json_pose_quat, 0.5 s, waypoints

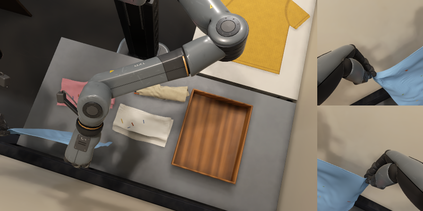R 677 -110 466, 18 19 -97, 98 0 18, 0, tips 16 44 123, 24 51 125, 6 48 125, -13 48 121. L 671 128 461, 18 -14 -97, -98 -1 -18, 0, tips 11 -46 121, 23 -41 121, 6 -54 127, -13 -48 121. Base. Camera 603 350 1165, -19 -6 -98, -30 95 0
{"right": {"position": [0.677, -0.110, 0.466], "rotation": [0.003, -0.694, -0.708, -0.130], "gripper": 0.000, "thumb": [0.016, 0.044, 0.123], "index": [0.024, 0.051, 0.125], "middle": [0.006, 0.048, 0.125], "ring": [-0.013, 0.048, 0.121]}, "left": {"position": [0.671, 0.128, 0.461], "rotation": [0.014, -0.703, 0.702, -0.112], "gripper": 0.000, "thumb": [0.011, -0.046, 0.121], "index": [0.023, -0.041, 0.121], "middle": [0.006, -0.054, 0.127], "ring": [-0.013, -0.048, 0.121]}, "base": [0.000, 0.000, 0.000]}

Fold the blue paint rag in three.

{"right": {"position": [0.676, -0.110, 0.466], "rotation": [0.002, -0.694, -0.708, -0.129], "gripper": 0.001, "thumb": [0.020, 0.069, 0.111], "index": [0.023, 0.036, 0.117], "middle": [0.006, 0.039, 0.120]}, "left": {"position": [0.670, 0.128, 0.462], "rotation": [0.015, -0.703, 0.702, -0.113], "thumb": [0.019, -0.066, 0.112], "index": [0.023, -0.033, 0.117], "middle": [0.006, -0.041, 0.121]}}
